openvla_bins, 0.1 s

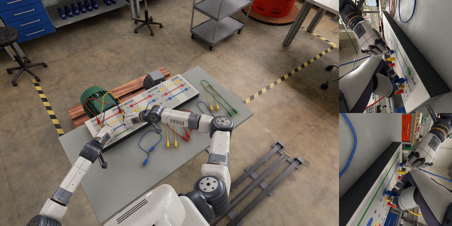R -236 38 1164, -47 -15 87, -80 49 -35, 2, tips 17 34 124, 17 57 125, 6 45 62, -10 43 56, -22 42 51. L -342 102 1116, -45 -17 88, -81 50 -32, 1, tips 16 -35 124, 16 -57 126, 7 -45 63, -10 -43 56, -22 -42 51. Base. Camera 1043, 2 -59 -81

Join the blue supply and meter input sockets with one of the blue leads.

129 129 130 128 128 128 0 129 131 126 129 125 126 128 128 128 128 128 128 128 128 128 128 130 130 128 128 128 0 128 128 128 129 128 128 128 128 128 128 128 128 128 128 128 128 128 128
